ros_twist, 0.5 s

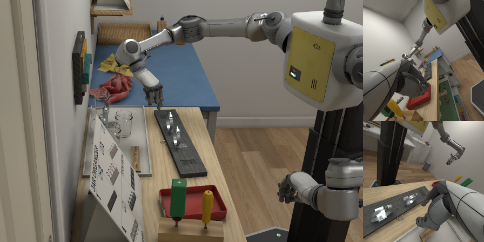R 546 -354 180, -11 0 -99, -32 95 3, 19, tips 14 26 134, 17 75 136, 7 47 80, -11 43 71. L 431 371 193, -3 -47 -88, 6 88 -47, 0, tips 19 -53 132, 24 -61 136, 6 -49 132, -11 -55 131. Camera 1207 1177 968, -41 -79 -46, -90 43 6

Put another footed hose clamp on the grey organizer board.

right_twist: {linear: {x: 0.050, y: -0.074, z: 0.015}, angular: {x: -0.01, y: 0.04, z: -0.72}}
right_gripper: {position: 0.019}
right_thumb: {thumb_x: 0.000, thumb_y: 0.000, thumb_z: 0.000}
right_index: {index_x: 0.000, index_y: 0.000, index_z: 0.000}
right_middle: {middle_x: 0.000, middle_y: 0.000, middle_z: 0.000}
right_ring: {ring_x: 0.000, ring_y: 0.000, ring_z: 0.000}
left_twist: {linear: {x: 0.000, y: 0.000, z: 0.000}, angular: {x: 0.00, y: 0.00, z: 0.00}}
left_gripper: {position: 0.000}
left_thumb: {thumb_x: 0.000, thumb_y: 0.000, thumb_z: 0.000}
left_index: {index_x: 0.000, index_y: 0.000, index_z: 0.000}
left_middle: {middle_x: 0.000, middle_y: 0.000, middle_z: 0.000}
left_ring: {ring_x: 0.000, ring_y: 0.000, ring_z: 0.000}
